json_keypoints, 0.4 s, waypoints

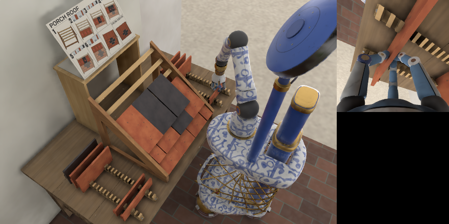R 336 -286 770, 0 0 -100, 100 -2 0, 4, tips 0 -16 146, 4 4 146, -6 4 145. Base. Camera -112 1006 2173, 34 -53 -78, -85 -53 -1
{"arm": {"points": [336.1, -286.7, 890.3, 324.7, -286.2, 770.3, 348.3, -286.6, 770.3], "thumb": [0.0, -16.2, 146.0], "index": [4.3, 4.3, 145.6], "middle": [-5.5, 4.4, 144.8]}, "base": [0.0, 0.0, 0.000]}

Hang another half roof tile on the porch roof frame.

{"arm": {"points": [335.3, -282.6, 929.6, 308.2, -281.8, 809.5, 363.1, -282.8, 809.6], "thumb": [0.0, 13.2, 126.6], "index": [-28.4, -15.9, 111.9], "middle": [26.3, -14.5, 113.4]}}
